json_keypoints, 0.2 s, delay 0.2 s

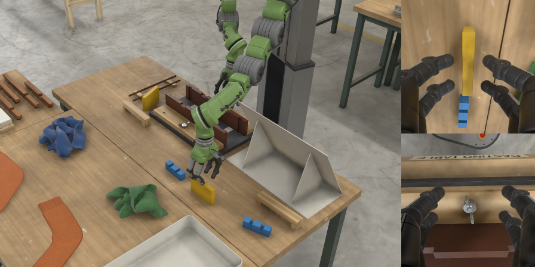R 214 54 77, 13 4 -99, -27 96 0, 70, tips 18 -37 154, 18 50 152, -18 50 152, -18 -51 152. L 547 504 109, 0 0 -100, 96 28 0, 33, tips 19 25 146, 18 -25 147, -18 -25 146, -18 25 147. Base. Camera 1128 1674 1273, -35 -72 -60, -90 43 1
{"right": {"points": [197.6, 49.1, 195.6, 225.9, 10.4, 76.7, 201.6, 97.5, 76.9], "thumb": [18.4, -36.6, 154.1], "index": [18.4, 49.8, 152.1], "middle": [-18.4, 50.1, 152.1], "ring": [-18.4, -50.6, 152.0]}, "left": {"points": [547.0, 503.8, 229.1, 572.2, 511.6, 109.1, 521.2, 496.6, 109.2], "thumb": [18.7, 24.5, 146.2], "index": [18.4, -24.6, 146.6], "middle": [-18.4, -25.1, 146.5], "ring": [-18.4, 25.2, 146.6]}, "base": [0.0, 0.0, 0.000]}

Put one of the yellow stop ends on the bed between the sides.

{"right": {"points": [197.7, 49.1, 195.4, 221.7, 26.0, 76.5, 206.1, 82.0, 76.7], "thumb": [18.4, -22.4, 151.1], "index": [18.4, 28.0, 152.3], "middle": [-18.4, 28.3, 152.3], "ring": [-18.4, -28.7, 152.2]}, "left": {"points": [547.0, 503.8, 229.1, 572.1, 511.6, 109.0, 521.1, 496.6, 109.2], "thumb": [18.7, 24.6, 146.2], "index": [18.4, -24.7, 146.6], "middle": [-18.4, -25.3, 146.4], "ring": [-18.4, 24.6, 146.5]}}
